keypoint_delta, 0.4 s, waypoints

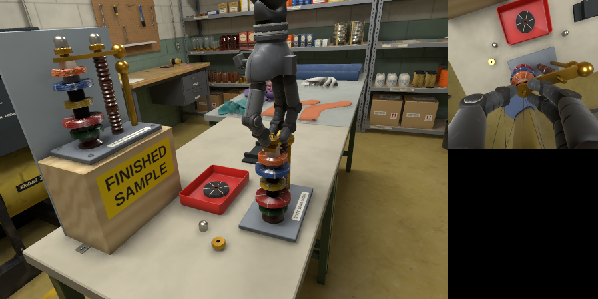R 80 207 518, 1 100 0, 73 -1 68, 17, tips 0 -22 175, 15 17 177, -15 18 177. Base. Camera 1306, -3 41 91, 100 8 0

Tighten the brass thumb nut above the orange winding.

R500500500505499527495499476t500510496i500492497m500490496 B500500500
